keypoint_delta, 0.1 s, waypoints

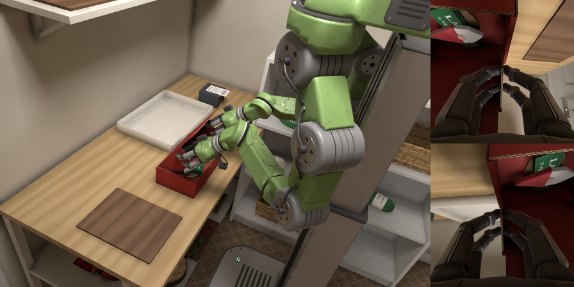R 70 697 1052, -66 68 32, -45 -2 -89, 0, tips 18 -7 146, 18 6 146, -18 7 146, -18 -7 146. L -21 697 850, -68 68 28, -37 3 -93, 0, tips 19 6 146, 18 -7 145, -18 -7 147, -18 6 146. Base. Camera 854, 8 59 81, 99 -13 0

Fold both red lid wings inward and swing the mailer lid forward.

R526538492473462509475463508t500515492i500482490m500478488r500520489 L523540485475462516477463516t500501500i500499500m500499500r500501500 B500500500
